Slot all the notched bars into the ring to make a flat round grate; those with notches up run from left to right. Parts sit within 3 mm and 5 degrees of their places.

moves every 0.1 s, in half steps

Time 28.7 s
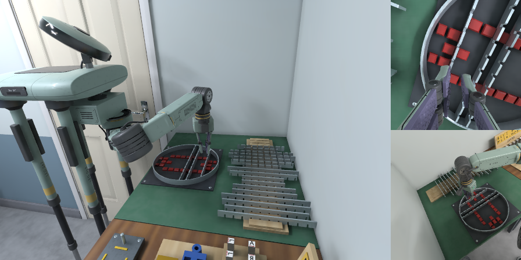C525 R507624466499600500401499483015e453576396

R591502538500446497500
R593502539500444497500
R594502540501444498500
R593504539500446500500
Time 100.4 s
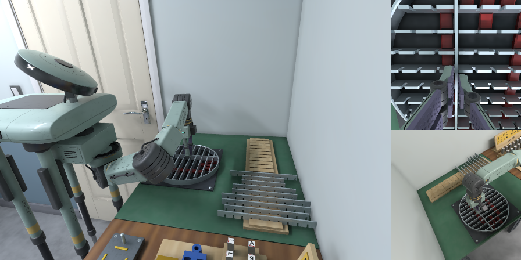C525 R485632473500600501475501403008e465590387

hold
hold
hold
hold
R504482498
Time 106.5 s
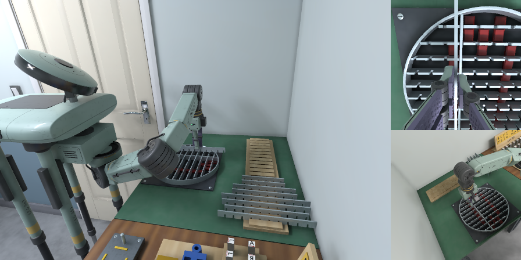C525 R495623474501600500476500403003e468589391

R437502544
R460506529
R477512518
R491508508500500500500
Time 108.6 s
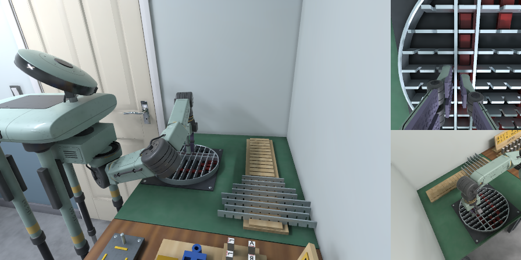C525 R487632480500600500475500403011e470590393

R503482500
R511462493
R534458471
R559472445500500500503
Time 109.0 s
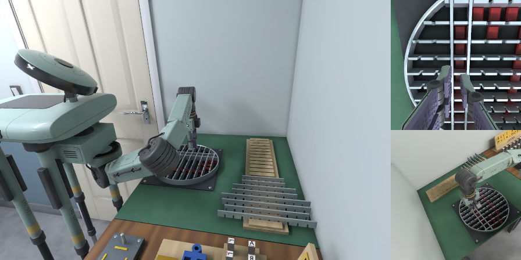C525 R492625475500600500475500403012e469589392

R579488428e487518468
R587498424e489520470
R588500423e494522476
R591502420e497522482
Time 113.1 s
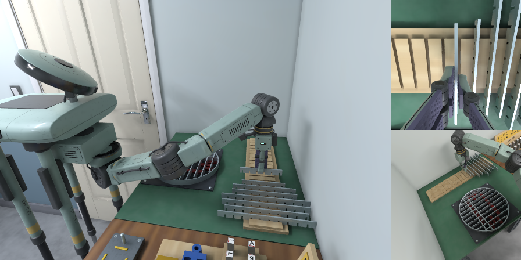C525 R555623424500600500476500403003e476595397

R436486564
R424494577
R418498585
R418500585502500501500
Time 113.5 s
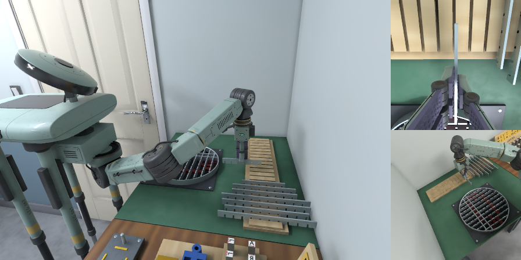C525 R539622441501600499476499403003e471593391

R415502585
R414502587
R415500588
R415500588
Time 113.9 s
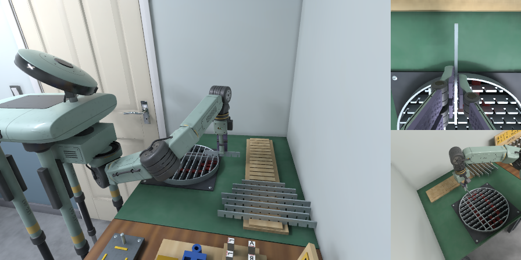C525 R522623460501600499476500403003e469591391

R415500588
R417502587e504476527
R417502587
R419500584
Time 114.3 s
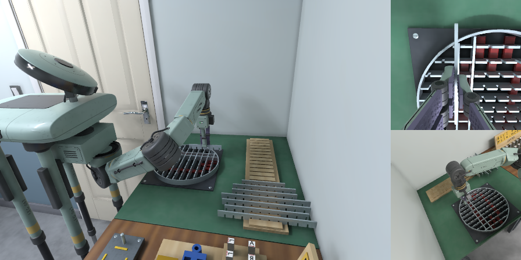C525 R504623478501600499476500403003e470586397

R427500577e528506542
R439502563e530514539
R451504553
R467508533
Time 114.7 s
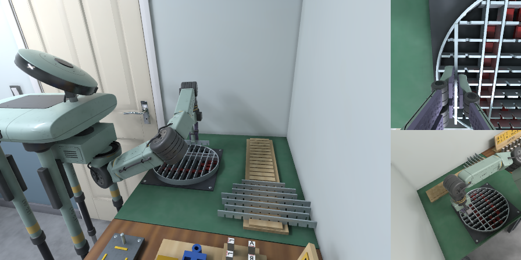C525 R492624491501600500476500403003e475586405

R480512520
R492508509
hold
R500500500
hold
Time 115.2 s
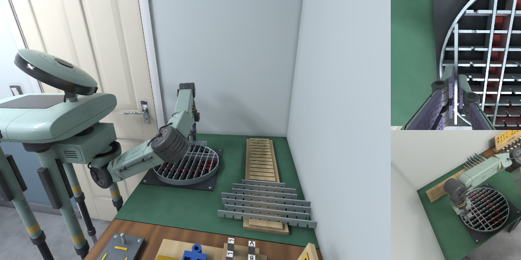C525 R490625493500600500476500403003e476586406

hold
hold
R500508500
R500516500499502502500
R500522500
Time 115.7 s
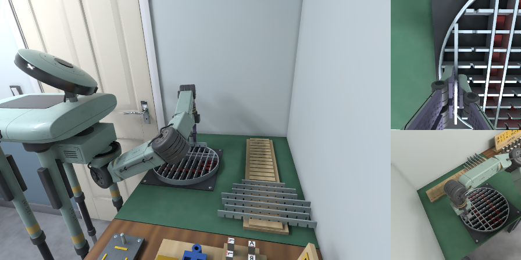C525 R490628493500600499475499403003e476586406

R500520500500500500500
R500518500
R500516500
R500512500
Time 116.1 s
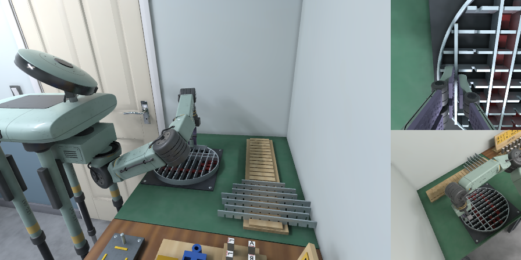C525 R490631493500600499475499403003e477588406

R500510500500500500510
R500506500500500500506
hold
hold
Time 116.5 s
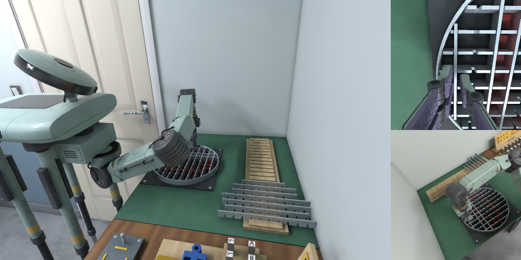C525 R490632493500600500475500403011e477589405

hold
hold
R503482497
R508462491
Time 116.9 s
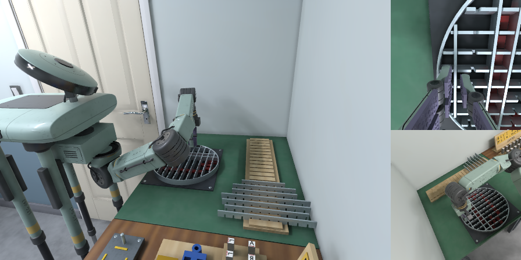C525 R491631492500600499475500403012e477588405

R527458465
R547472438500500500503
R563488419
R572496409
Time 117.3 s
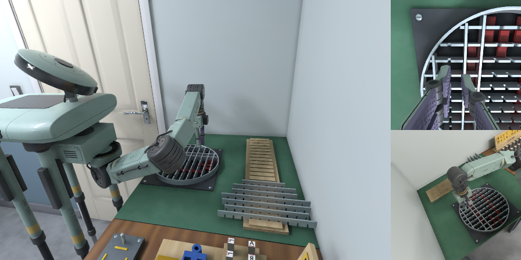C525 R501624478500600500475500403015e474590398

R572500409
R574502406
R574502406
R573502407
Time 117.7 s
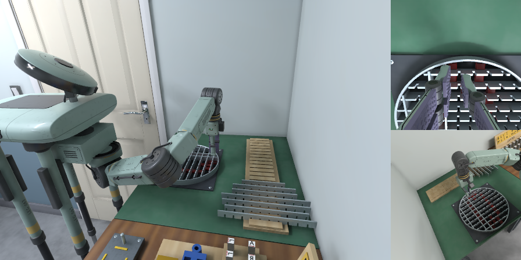C525 R517624458500600500475500403015e470595389

R573502407e484508476
R573502407e477488481
R574500406e481482489
R572500409e494494495
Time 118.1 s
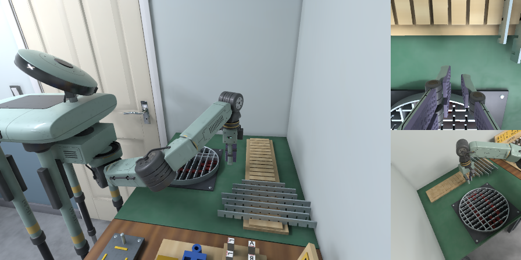C525 R532625437499600500475500403015e466595384

R569502412
R565502419
R555502431
R545502446498498499500
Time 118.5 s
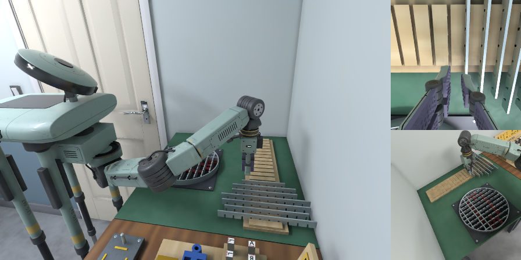C525 R543625422500600500475500403015e468596385

R530504465
R519506477
R509504489
R504502498
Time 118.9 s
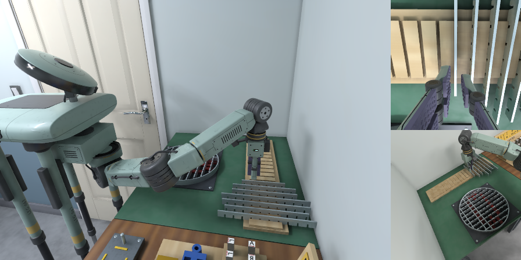C525 R548626416500600500476500403015e469597386

R502500501
hold
R503500500
R518502497
R532506493
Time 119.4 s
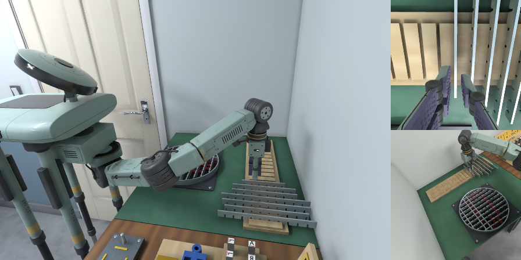C525 R550626415500600500476500403015e470597387

R538514492503500500500
R534522494
R519526495
R507524498
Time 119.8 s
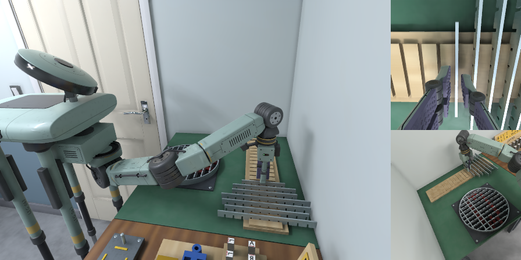C525 R556630414500600501476501403015e474599391

R501516498
R500508500
hold
hold
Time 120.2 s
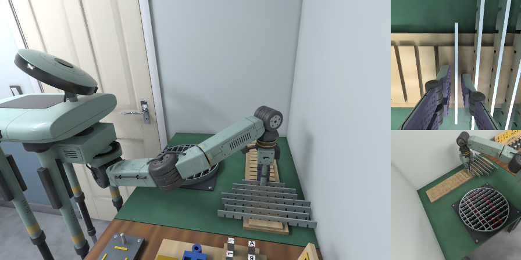C525 R556633414500600501476501403015e474600390

R500500500500500500485
hold
hold
hold
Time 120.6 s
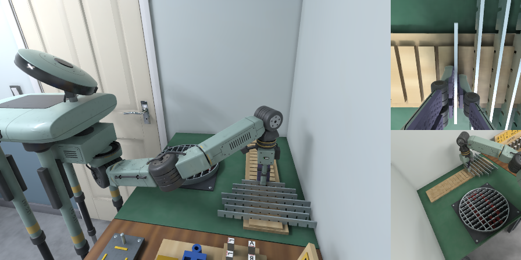C525 R556633414500600501476501403004e474600390

hold
hold
hold
hold
R500484500
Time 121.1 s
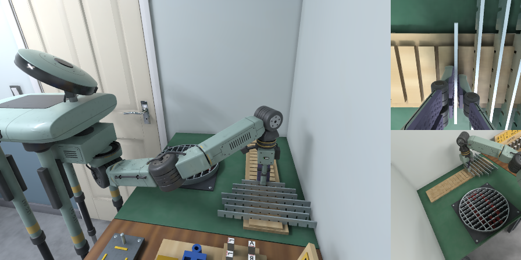C525 R556633414500600501476501403003e474600390

R499466502
R489454504
R476454506
R447468510
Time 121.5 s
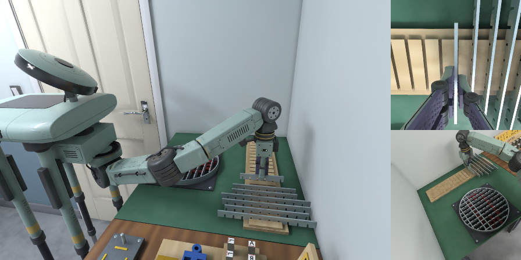C525 R554624415500600501476501403003e473596391

R416484519
R395494522
R388498524
R384502526500502503500
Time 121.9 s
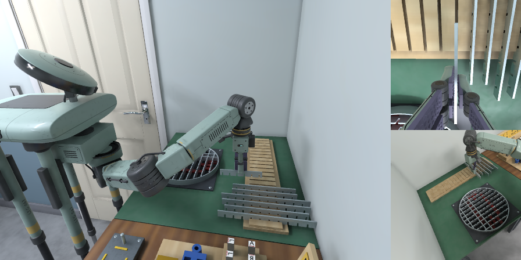C525 R533622420502600500476500403003e460595378

R387502525
R384502526
R384500526
R383500527e442496467
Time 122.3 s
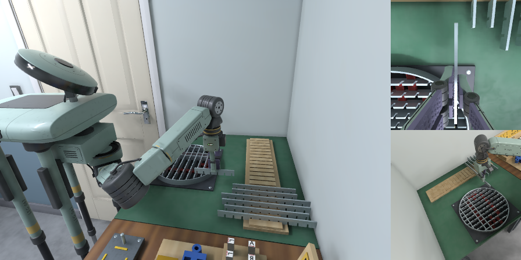C525 R509623426501600500475500403003e447595368

R387500525e444494474
R394502523e448496477
R403502523e456498481
R416502519e463498485
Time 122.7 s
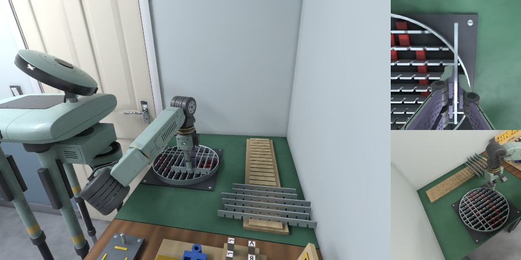C525 R486623431501600500475500403003e435594363

R435504516e472498490
R456508512
R474512507
hold
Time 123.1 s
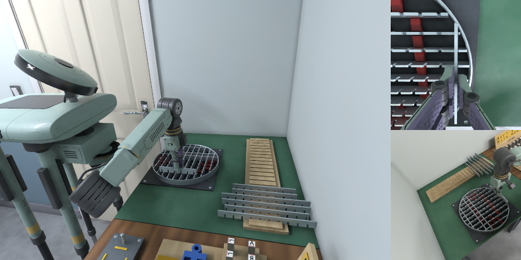C525 R476625434500600500475500403003e431594361

hold
R500500500
hold
R500502500
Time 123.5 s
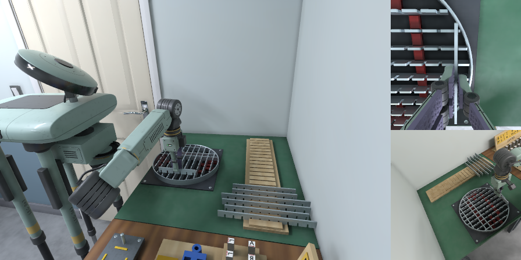C525 R475625434500600500475500403003e431595361

R500508500
R500518500
R501522498
R501522498
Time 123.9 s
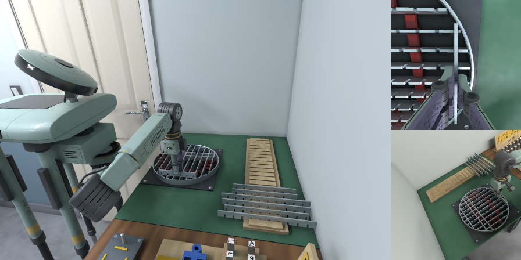C525 R475629434500600500475500403003e431596361

R500518500
R500512500
R500508500
R500508500500500500510
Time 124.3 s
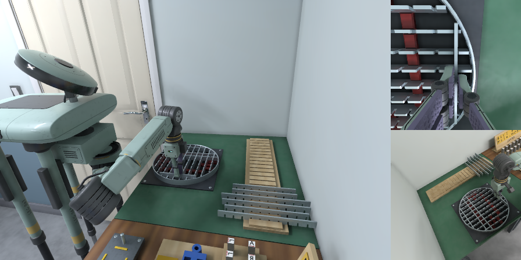C525 R475632434500600500475500403003e431598360

R500506500500500500506
hold
hold
hold
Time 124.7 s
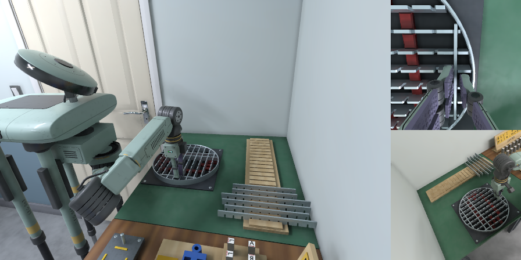C525 R475632434500600500475500403011e431598360

hold
R503484500
R510464498
R539460488e512480513
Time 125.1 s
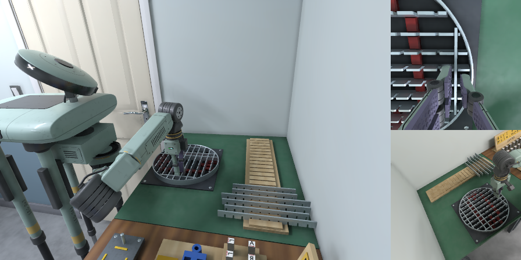C525 R477627433500600500475500403012e431597361

R569470477500500500503
R594486469500500500503
R605496465
R609502464
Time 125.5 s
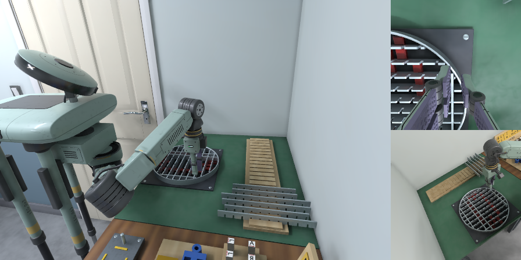C525 R497624426499600501475501403015e439596364

R610504462e545496525
R609504464498498499500e534472531
R606502464e537474534
R602500466e544492535
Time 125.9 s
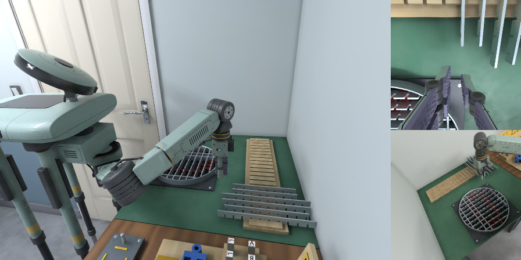C525 R520625418499600501476500403015e449593370

R592502468
R580502473
R564502480
R546506486
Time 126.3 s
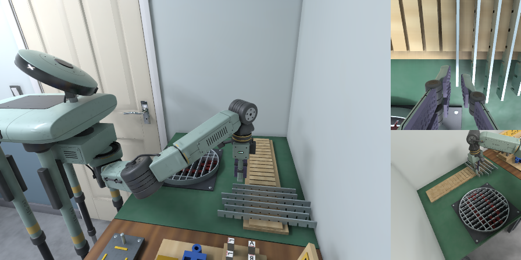C525 R536625412499600501476500403015e458594377

R529508490
R514506496
hold
hold
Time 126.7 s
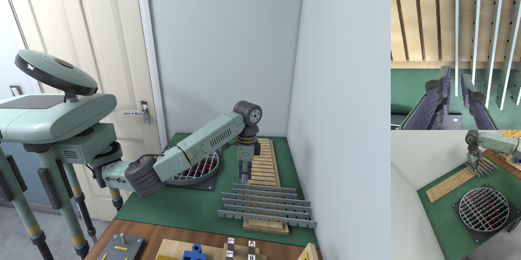C525 R539626411500600500476500403015e460595378

hold
R519500495
R539500491
R553504487
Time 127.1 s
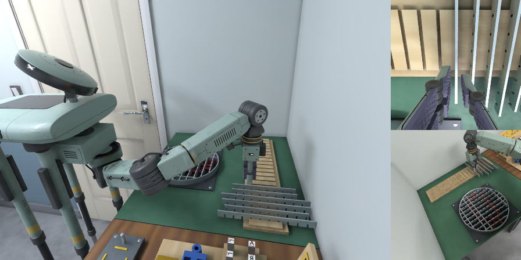C525 R543626410500600500476500403015e463595381

R560506485
R556514487
R545520490
R524524494
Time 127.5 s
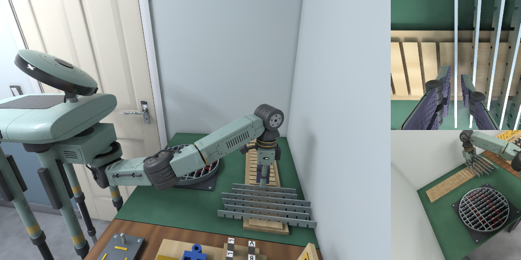C525 R555629407499600501476500403015e471597389

R507524498
R500518500
R500510500
hold
